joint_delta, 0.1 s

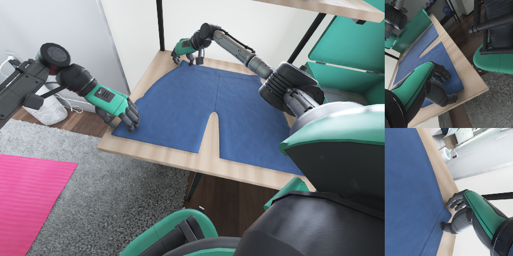R joints 78 49 -57 56 80 -48 -58, 709 -458 17, 33 -30 -89, 69 72 1, 47, tips 15 16 124, 21 78 125, 4 78 125, -12 77 122, -28 79 109. L joints 75 8 -59 65 92 -95 -83, 482 -87 16, 0 0 -100, 69 72 0, 47, tips 15 -16 124, 21 -78 125, 4 -78 125, -12 -77 122, -27 -78 109. Torso joints 146. Base. Head -34 42. Camera 146 -97 418, 44 -38 -82, -54 -84 9

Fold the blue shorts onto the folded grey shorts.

R500499499496499498497478t501519497i500490499m500494499r500496500l500495500 L499498497500497502502492t500496500i500505500m500504500r500502500l500503500 B500500500
